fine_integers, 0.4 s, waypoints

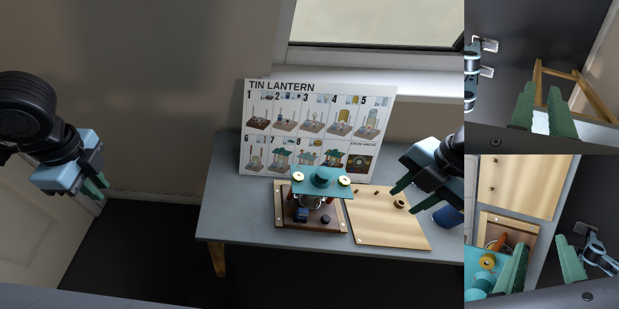R 439 -320 201, 1 0 -100, -87 -50 -1, 35. L 391 304 206, 0 0 -100, 100 7 0, 17. Base. Head 6 50. Camera 199 8 581, 64 7 -76, 11 -99 0
43894,-32024,20108,-27123,15719,-156,3456,39071,30357,20578,-21382,-23014,-103,1662,0,0,0,1071,8711

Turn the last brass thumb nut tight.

39456,-37114,20506,-28863,12263,-63,3456,39120,30367,20555,-21356,-23000,-75,1662,-1,-2,0,998,8749
